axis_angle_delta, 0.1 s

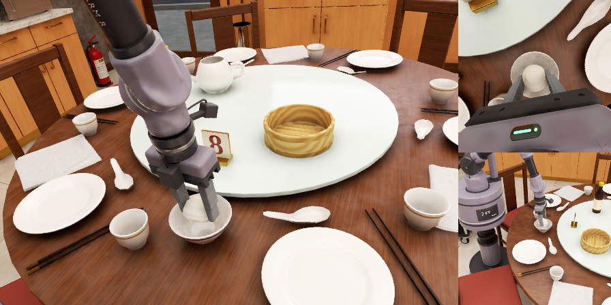R 374 291 70, 9 8 -99, 65 -76 0, 51. Camera 308 -160 487, 24 79 -56, 93 -36 -11

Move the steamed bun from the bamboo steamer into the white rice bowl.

position: -0.1 0.0 -1.4; rotation: 0.66 -0.71 0.23 0.1; gripper: 5.0
